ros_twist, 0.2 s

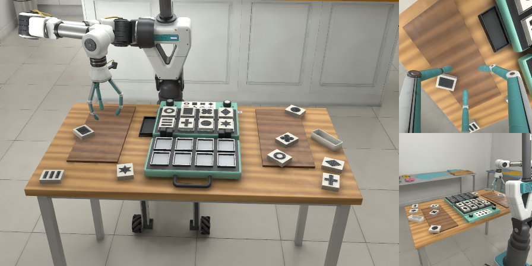R 490 -205 105, 0 1 -100, 86 50 1, 76, tips 0 -45 199, 39 22 199, -39 22 199. Base. Camera 2007 232 976, -85 -4 -53, -5 100 0

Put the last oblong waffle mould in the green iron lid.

twist: {linear: {x: 0.011, y: -0.226, z: -0.035}, angular: {x: -0.01, y: -0.01, z: 0.46}}
gripper: {position: 0.077}
thumb: {thumb_x: 0.000, thumb_y: 0.000, thumb_z: 0.000}
index: {index_x: 0.000, index_y: 0.000, index_z: 0.000}
middle: {middle_x: 0.000, middle_y: 0.000, middle_z: 0.000}
cmd_vel: {linear: {x: 0.000, y: 0.000}, angular: {z: 0.00}}
